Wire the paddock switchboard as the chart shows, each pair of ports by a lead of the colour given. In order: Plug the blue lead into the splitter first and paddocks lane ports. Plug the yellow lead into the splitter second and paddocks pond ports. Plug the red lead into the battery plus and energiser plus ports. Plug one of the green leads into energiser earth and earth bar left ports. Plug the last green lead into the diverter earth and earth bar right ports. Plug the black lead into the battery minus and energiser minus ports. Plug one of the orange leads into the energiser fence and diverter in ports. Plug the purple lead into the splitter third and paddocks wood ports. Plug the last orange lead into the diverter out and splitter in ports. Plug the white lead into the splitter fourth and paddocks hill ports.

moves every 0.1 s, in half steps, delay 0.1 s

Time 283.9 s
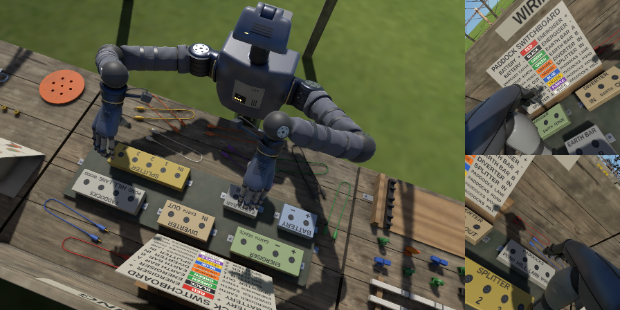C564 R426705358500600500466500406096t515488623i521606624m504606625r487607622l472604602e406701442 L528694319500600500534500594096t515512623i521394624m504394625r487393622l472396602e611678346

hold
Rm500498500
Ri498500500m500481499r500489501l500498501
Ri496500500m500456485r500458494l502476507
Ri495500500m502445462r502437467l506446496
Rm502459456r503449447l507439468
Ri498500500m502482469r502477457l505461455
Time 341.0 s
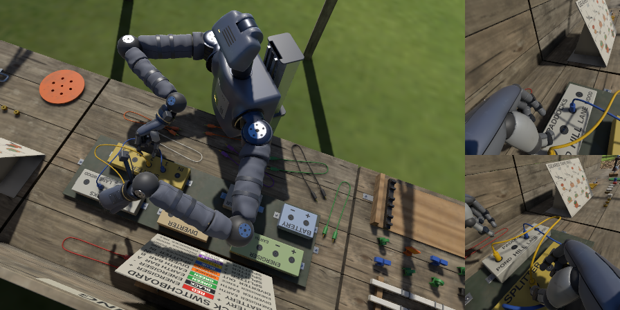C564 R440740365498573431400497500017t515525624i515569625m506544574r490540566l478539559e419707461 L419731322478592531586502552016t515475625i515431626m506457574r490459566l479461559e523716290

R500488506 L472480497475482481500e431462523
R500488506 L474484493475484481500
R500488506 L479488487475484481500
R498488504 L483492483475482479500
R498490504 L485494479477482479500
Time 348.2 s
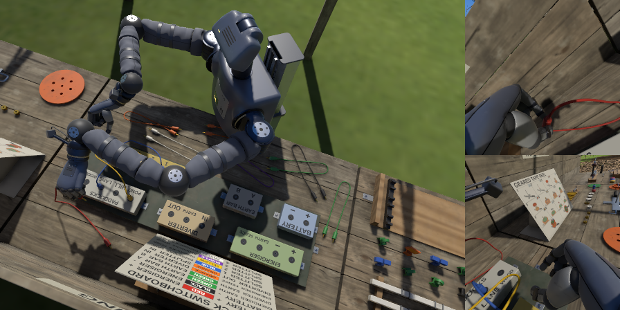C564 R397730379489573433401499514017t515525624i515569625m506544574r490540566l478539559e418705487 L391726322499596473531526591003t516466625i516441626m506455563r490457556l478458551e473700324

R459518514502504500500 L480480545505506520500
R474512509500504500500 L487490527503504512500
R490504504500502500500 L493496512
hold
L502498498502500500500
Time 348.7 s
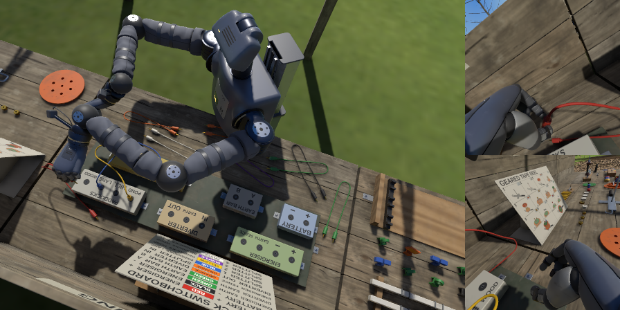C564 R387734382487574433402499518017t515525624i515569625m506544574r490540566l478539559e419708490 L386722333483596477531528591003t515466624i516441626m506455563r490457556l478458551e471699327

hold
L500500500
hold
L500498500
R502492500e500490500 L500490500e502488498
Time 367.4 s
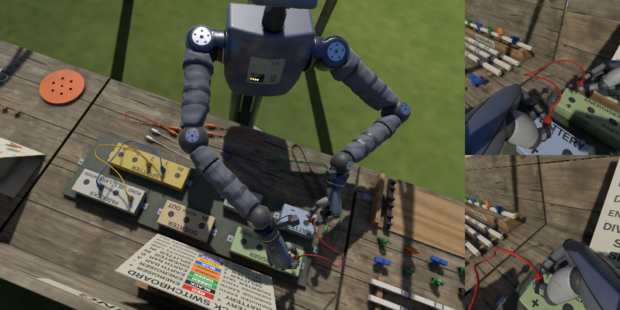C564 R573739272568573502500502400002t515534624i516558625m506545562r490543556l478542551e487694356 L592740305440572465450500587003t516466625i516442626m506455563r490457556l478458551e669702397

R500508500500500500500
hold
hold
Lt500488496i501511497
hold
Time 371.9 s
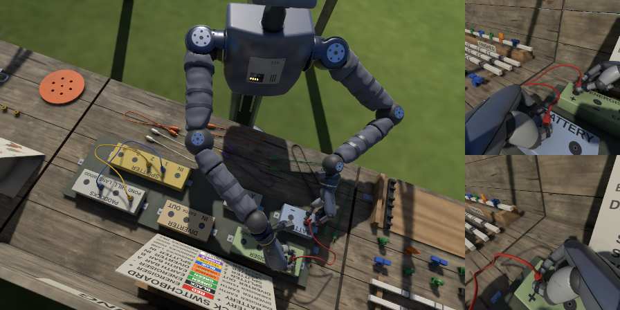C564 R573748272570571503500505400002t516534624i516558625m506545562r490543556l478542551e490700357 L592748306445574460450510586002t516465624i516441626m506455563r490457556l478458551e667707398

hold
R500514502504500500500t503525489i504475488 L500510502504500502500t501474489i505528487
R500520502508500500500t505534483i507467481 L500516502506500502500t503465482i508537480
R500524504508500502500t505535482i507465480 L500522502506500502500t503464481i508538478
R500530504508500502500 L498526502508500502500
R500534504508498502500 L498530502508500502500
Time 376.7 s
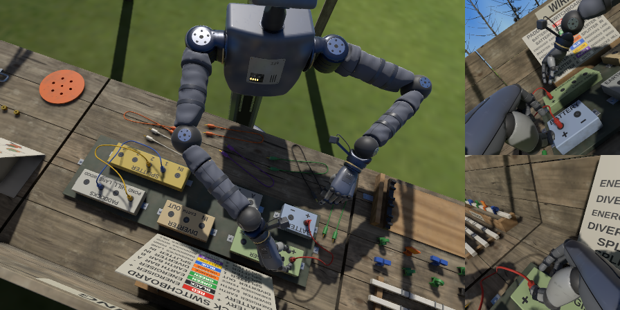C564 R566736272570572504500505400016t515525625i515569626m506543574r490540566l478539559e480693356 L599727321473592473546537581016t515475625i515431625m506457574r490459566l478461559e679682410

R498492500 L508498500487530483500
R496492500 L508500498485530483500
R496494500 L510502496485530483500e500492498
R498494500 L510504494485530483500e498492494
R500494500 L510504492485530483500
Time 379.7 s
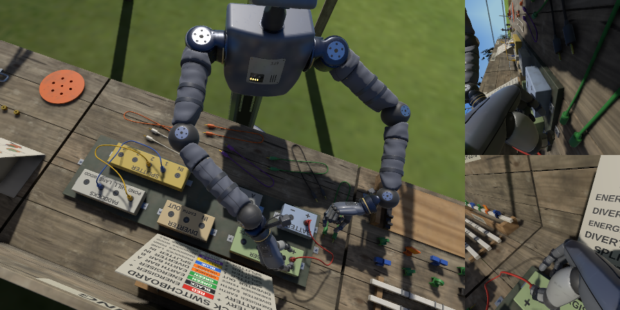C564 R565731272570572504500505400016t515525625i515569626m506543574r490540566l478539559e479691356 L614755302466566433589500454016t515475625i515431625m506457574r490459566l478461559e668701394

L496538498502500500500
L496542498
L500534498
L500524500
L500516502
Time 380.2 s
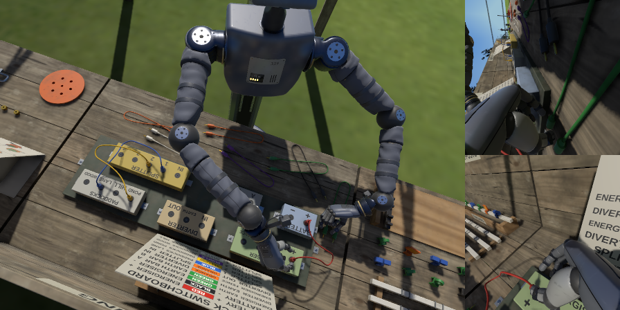C564 R565731272570572504500505400016t515525625i515569626m506543574r490540566l478539559e479691356 L614764301466567434589500454016t515475625i515431625m506457574r490459566l478461559e665705392

hold
hold
hold
Li500497501
L496504502i500496501
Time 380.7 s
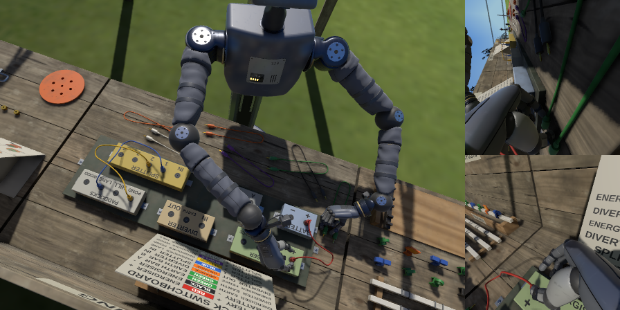C564 R566731272570572504500505400016t515525625i515569626m506543574r490540566l478539559e479691356 L614765301466567434589501454014t515475625i515434625m506457574r490459566l478461559e664706392

Lt500495500i500502501
Lt500494500i500504500
Li500506500
Lt501494500i501507500
Lt501495500
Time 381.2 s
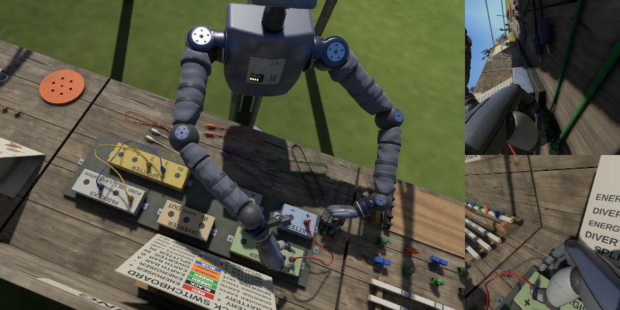C564 R565730272570572504500505400016t515525625i515569626m506543574r490540566l478539559e479691356 L614765302466567434589500454009t514470625i515437626m506457574r490459566l478461559e664706392

Lt500495500i501508500
Lt500499500i501509499
Lt501492497i502511496r500500499
Lt502483494i503519492m500500497r500500497l501500498
Lt503475490i505524489
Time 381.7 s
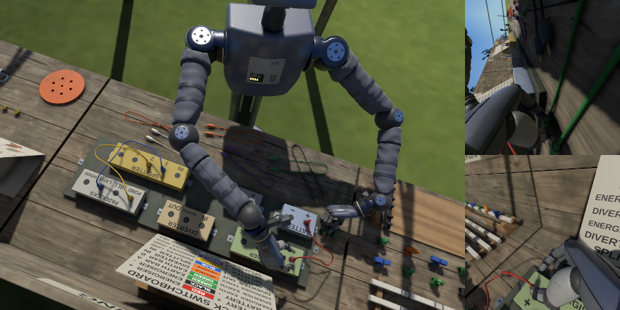C564 R565730272570572504500505400016t515525625i515569626m506543574r490540566l478539559e479691356 L614765302465567434589501454003t514467625i516441627m506457574r490459566l478461559e664706392

L502502500t503477491m500500497r500500497l501500497
L502492500t503477491m500500497r500500497
L502478500i505524489m500500497l500500498
L500460500t502484495i503518493m500500497r500500497l500500498
L500454500t501490497i502512496m500500497l500500498
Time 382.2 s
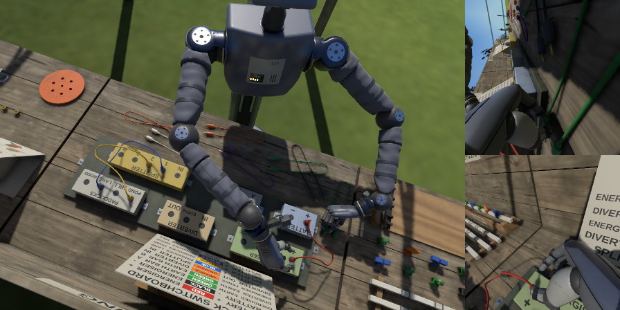C564 R565731272570572504500505400016t515525625i515569626m506543574r490540566l478539559e479691356 L614763301466567434589500454001t515465624i516442626m506456569r490460562l479461556e665705393

L500468500m500500497r500500497l500499498
Lt502488497m500500497l500499498
L500500500m500500497r500499498l500499498
hold
L500496502
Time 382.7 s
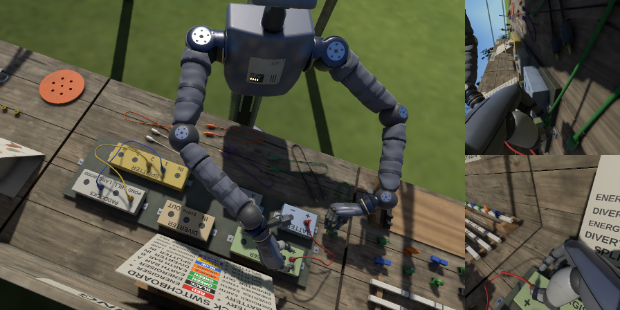C564 R565731272570572504500505400016t515525625i515569626m506543574r490540566l478539559e479691356 L614757301466567434589500454003t515467625i516442626m507456565r491459558l479459552e667702393

R500496502 L502474508m500499499r499499499l500499499
R500490502 L503446514
R500484508 L501418520502498498500
R501480514500502500500e484478499 L497400524506494496500r500499499
R501480522e480478499 L487394527512490495500
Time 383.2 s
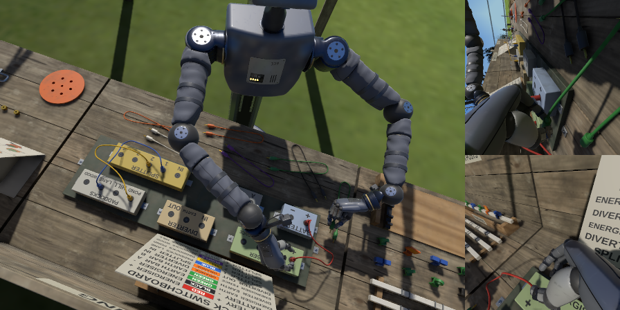C564 R566729273570572504500505400016t515525625i515569626m506543574r490540566l478539559e478690356 L614747304467568434589500455003t515467625i516442626m507455563r490458557l478458551e670698397

R501482528500504500500 L479396527518488493500
R502488538500506500500 L469396525522484491500e508448498
R504490546498506502500 L463400522524480491500e502448490
R504492554498506502500 L459406522526478493500e495450480
R504498558500506500500 L459412522528478493500e487458471
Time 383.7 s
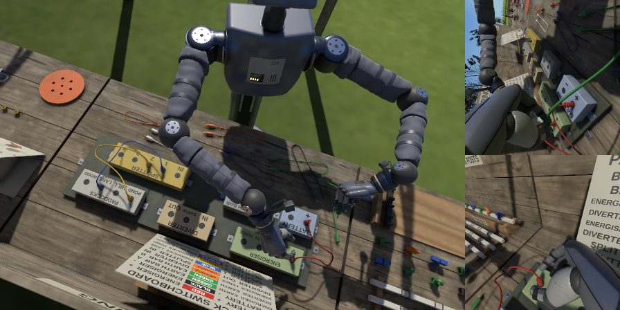C564 R566725281569572500496504400016t515525625i515569626m506543574r490540566l478539559e471685356 L609719311480580443594500467003t515467625i516442626m507455563r490458556l478458551e674683398

R504500558500506500500 L459420518530478493500
R503504560500506500500 L459430516530478493500
R503508560500506500500 L461438516530478495500
R501508560500506500500 L463444516530478497500
R501508562500506502500e484512507 L467448515530478499500
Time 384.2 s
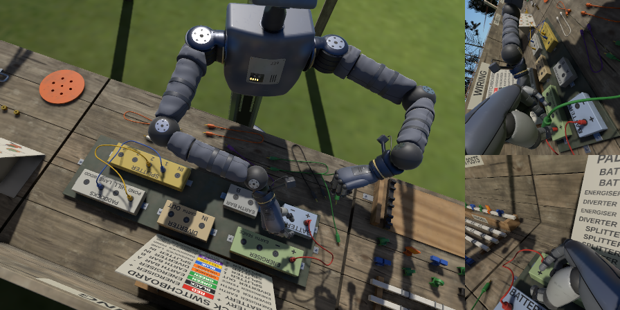C564 R567725297569572495490503401016t515525625i515569626m506543574r490540566l478539559e463687359 L599699317495593464599500487003t515467625i516442626m507455563r490458556l478458551e669673389

R501510562500506502500e488508505 L469452515530478499500
R501510560500506502500 L473456515530478499500
R499512560500506500500 L475460515530478501500
R499514560500506500500 L477462513530476503500e483468487
R498514558500506502500 L481464513528476503500e484472489
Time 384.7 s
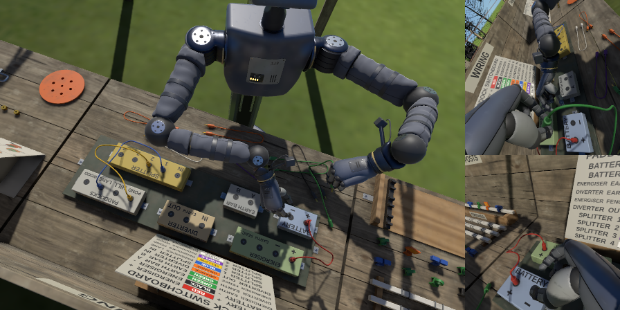C564 R567728314568573491483503401016t515525625i515569626m506543574r490540566l478539559e460692361 L591686322501600491600500508003t515467625i516442626m507455563r490458556l478458551e662665382

R498514558500506502500 L485466515528478505500
R498514558498506500500 L487470515530478507500
R498516556500506500500e504516504 L491472516530478507500
R496516554500508502500e504516502 L495474516528478509500
R496516554500506502500e508518502 L499476516528478511500
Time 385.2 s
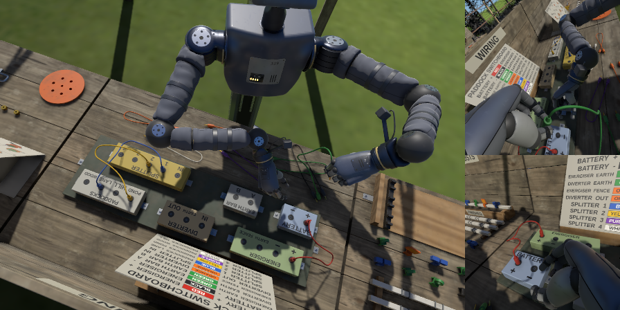C564 R566732329567573486477502403016t515525625i515569626m506543574r490540566l478539559e460697362 L587678327495598518596500529003t515467625i516442626m507455563r490458556l478458551e659660379

R496516554500506502500e508520502 L503478516528478511500
R494516552500506502500e510518502 L507480516528478511500
R494516550500506500500 L509482518527478513500
R494514548498506500500 L511484518525478515500
R492516546500506502500 L515486519523478515500
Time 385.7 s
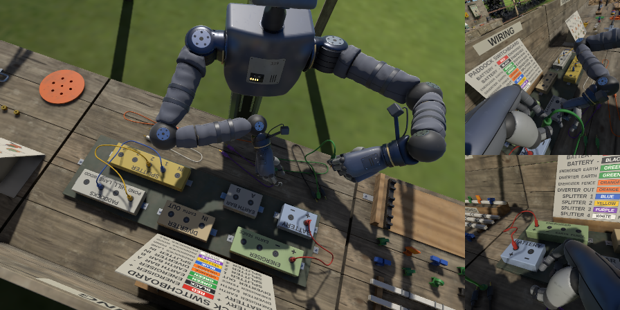C564 R565736343565574481471501404016t515525625i515569626m506543574r490540566l478539559e462702363 L587671333478589540588500548003t515467625i516442626m507455563r490458556l478458551e662661382

R492514540500506502500 L519490519523480515500
R493512532500506502500e512514503 L519492517521482515500
R495510524500504500500e508508500 L517498515515486513500
R497508516 L513502513510492508500
R498504508 L508502506506496504500
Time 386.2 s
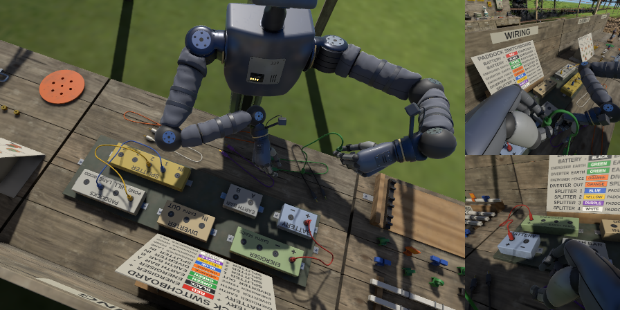C564 R563739352563574477466500406016t515525625i515569626m506543574r490540566l478539559e465708364 L591669338459576550578500563003t515467625i516442626m507455563r490458556l478458551e669664389

hold
hold
hold
R500500500
Lt502487496i502511497
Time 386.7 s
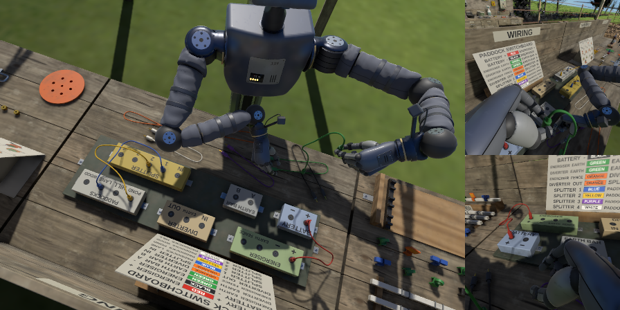C564 R562740353563574478466500406016t515525625i515569626m506543574r490540566l478539559e465708364 L592669338457574552576500565003t515467625i516442626m507455563r490458556l478458551e670665391

R508504502500498500500
R524512507500494496500
R542522510498490492500
R557530514498486490500e530520501
R565536517498482490500e534520501
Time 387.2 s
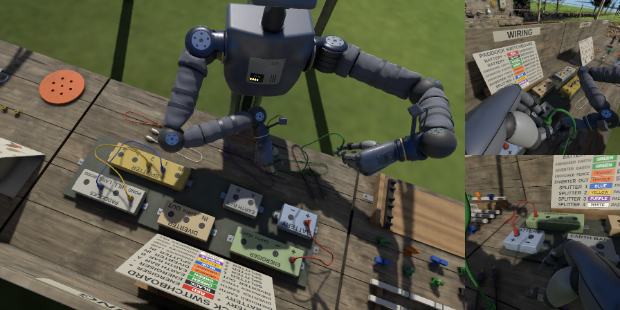C564 R567742355566572480470501405016t515525625i515569626m506543574r490540566l478539559e467711365 L592669338457574552576500564003t515466625i516441627m507455563r490458556l478458551e670665391

R567538515498480490500e532524505
R564538513499480488500e528524507
R558536510499480486500e522526511
R550534508501484488500e515538521
R540526504500490494500e515540523
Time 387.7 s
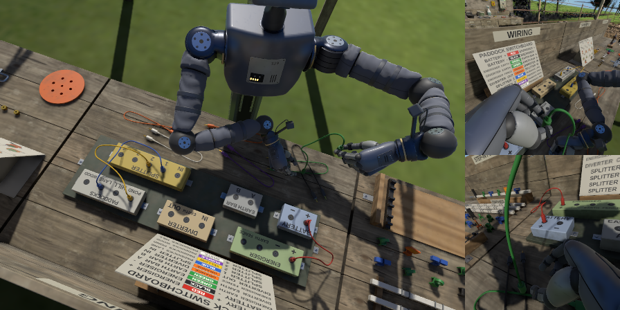C564 R585752359576565491488502401016t515525625i515569626m506543574r490540566l478539559e475717366 L592669338457574552576500564003t515466625i516441627m507455563r490458556l478458551e670665391

R530520503e519526515
R526518501e524516507
R522518499e522510505
R516514497e516508503
R508508498e508504502
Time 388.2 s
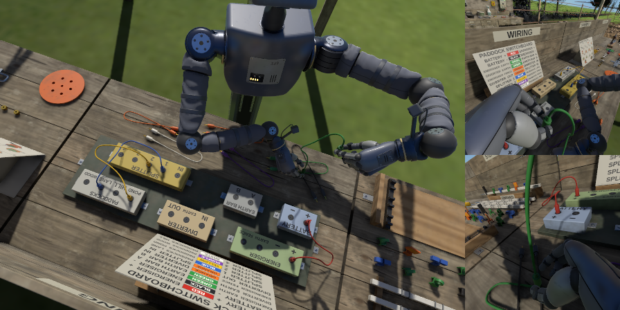C564 R594758359578563495492502400016t515525625i515569626m506543574r490540566l478539559e481724370 L592669338457574552576500564003t515466625i516441627m507455563r490458556l478458551e670665391

Re504502500
hold
hold
hold
Rt500506500i500494500
R500500500
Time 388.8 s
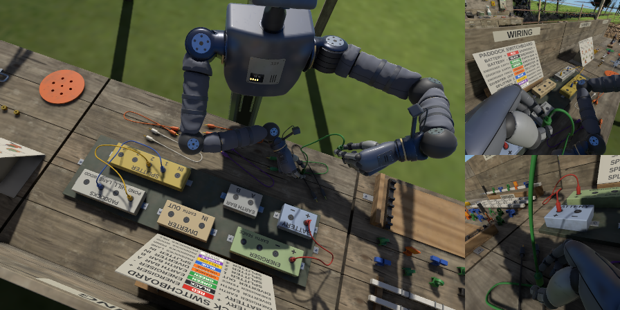C564 R595759359578563495492502400016t515525625i515569626m506543574r490540566l478539559e482724370 L592669338457574552576500564003t515466625i516441627m507455563r490458556l478458551e670665391

Rt500506500i500494500
Rt499505500i500494500
Rt499505500i500494500
Rt500505500i501493500
Rt501504498i501494498
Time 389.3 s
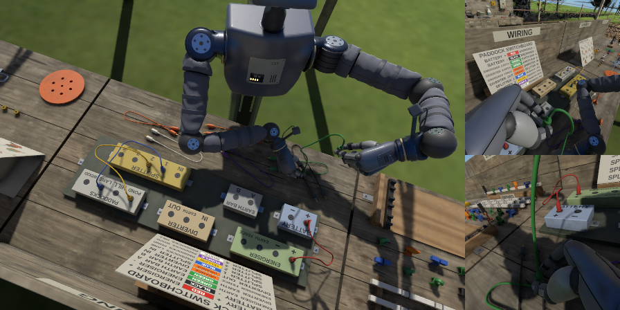C564 R595759359578563495492502400004t515533625i515560626m506543574r490540566l478539559e482724370 L592669338457574552576500564003t515466625i516441627m507455563r490458556l478458551e670665391

Rt501513495i502487495m500500498r500501498l501500498
Rt502522492i503480491m500500497r500500497
Rt502524491i504478491m500500497l501500497
R500496500t503524491i504478491m500500497r500500497
R500490500m500500497r500500497l500500498
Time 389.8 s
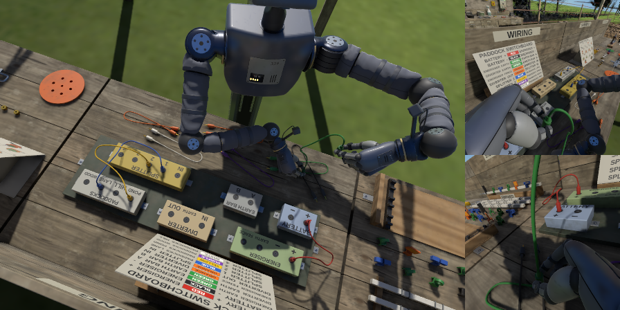C564 R595759359578563495492502400002t515534624i516558625m506544572r491540563l479539557e482724370 L592669338457574552576500564003t515466625i516441627m507455563r490458556l478458551e670665391

R500482500t503523491i504478490m500500497l500500498
R500474500m500500497r500500497l500500498
R500476500
Rm500500497r500501497l500501498
Lt503489496i502512495
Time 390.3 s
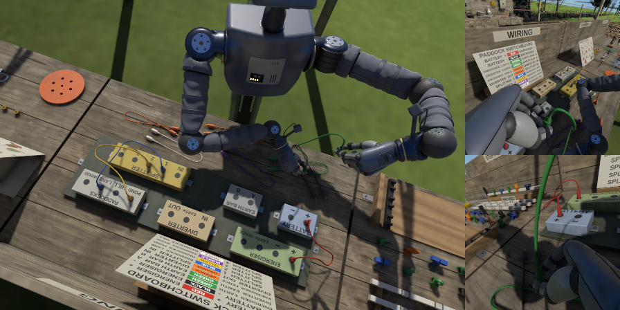C564 R595755359578563495492502400001t515534624i516558625m507544567r491540559l479540554e482723369 L592669338457574552576500564003t515466625i516441627m507455563r490458556l478458551e670665391

hold
Rm500501497r499501499l500501498
hold
hold
R492474498500504500500r500501499e496484490 L492502492500496500500
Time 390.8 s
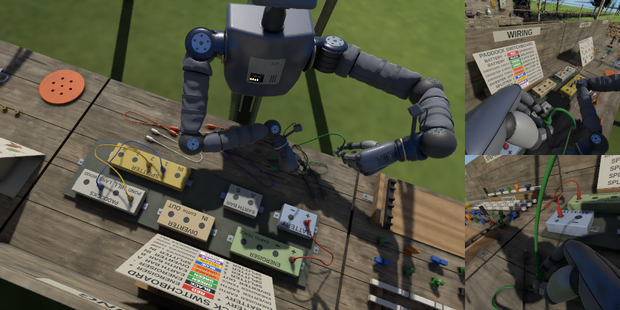C564 R595754359578563495492502400002t515535624i516558626m507545563r490541557l478541551e482723369 L592669338457574552576500564003t516466624i516442626m507455563r490458556l478458551e670665391

R480448491500508502500e493474484 L483506477500494500500
R463434478500512504500e485468481 L468522457500488500500
R447432470500518506500e477466483 L455540438502484500500
R439434465500520506500e473466485 L447552432502482502500t501487496i501512496
R437442465500520506500e469466487 L447558432500482502500t502484495i502515495
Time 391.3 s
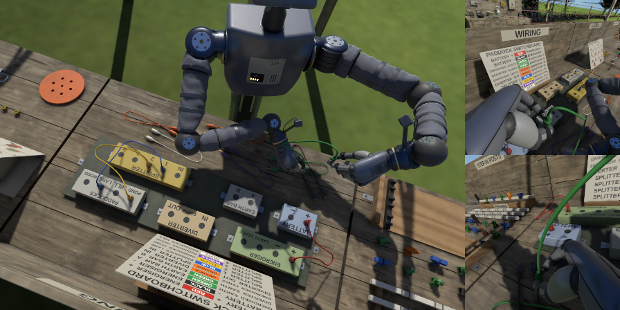C564 R588742355575565488483501402002t515535624i516558626m507545563r490542556l478541551e479716365 L586673330453573548571499570003t516466624i516442626m507455563r490458556l478458551e666666386

R437452463500520506500e468470491 L449562434500482500500t502482494i502517494
R439458463500520506500e468472495 L451562436502482500500t502481493i503519493
R439466463502520506500e466476497 L451564438502482502500t502479492i504522491
R439470463502518506500e466476499 L451568438500484502500t502477491i504524490
R439476463502518506500e464478500 L450570440500484500500
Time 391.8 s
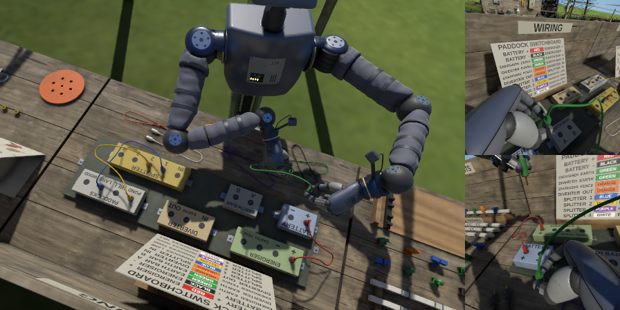C564 R571729345568569475464501407002t515535624i516558626m507545563r490542556l478541551e470708363 L571690311445572542559499581002t516465624i516441626m507455563r490458556l478458551e657670375

R440480461502518506500e464480502 L452572442500484500500
R441486464502518506500t504523491r500501500e466484505 L454574444500484502500
R443492464500518504500e466486507 L454576446500484502500
R445502464500518504500 L456578448500484500500t507477491i500524489
R445510466502516506500 L460582452500484500500e451534474
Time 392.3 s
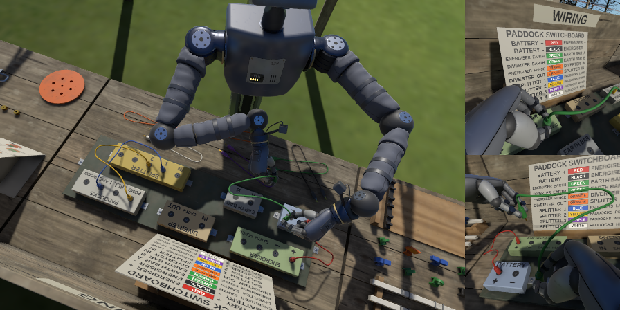C564 R554724334559572465449500414002t515535624i516558626m507545563r490543556l478541551e460703364 L558710295438571534547499588001t513465624i520442626m507455563r490458556l478458551e645678366

R449524468502516506500 L462586456500484502500e451534476
R453536470502516504500 L466588461500486502500
R463552474502514502500 L471586467500488500500i503523490
R473562481502510502500e485520517 L479580475500492500500
R482562489e489518516 L489562488
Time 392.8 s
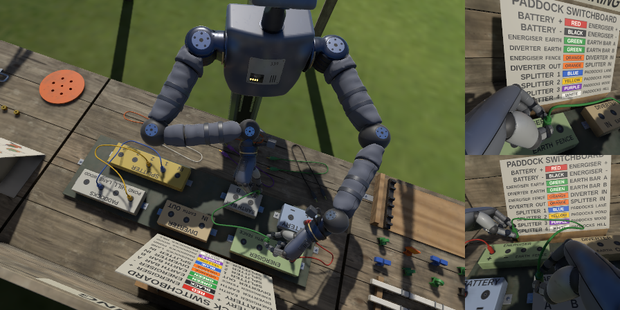C564 R541732325551575458438499422002t515535624i516558626m507545563r490543556l478541551e453705368 L548733284434570527536498593002t517466624i517442626m507455563r490458556l478458551e631689361

R492548496 L496542496t503480492i503519492
R498526500 L500522500t503482494i503517494m500500499
Lt502489497i501511497r500499499
R502500502 L500498500500498500500t501489497i500511496
Li500512496
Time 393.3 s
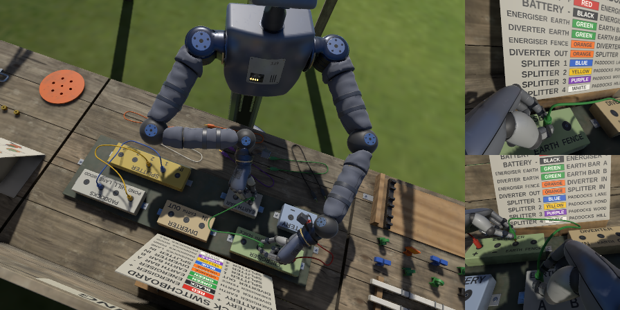C564 R538743323549576458436499423002t515535624i516558626m507545563r490543556l478541551e451709371 L547743282434570526534498594002t518465624i517441626m507455562r490457556l478458551e626695360

hold
L500500500
L500500500498500500500
R500502500500500502500 L500502502490500498500
R500506500500500504500 L502504502484500497500
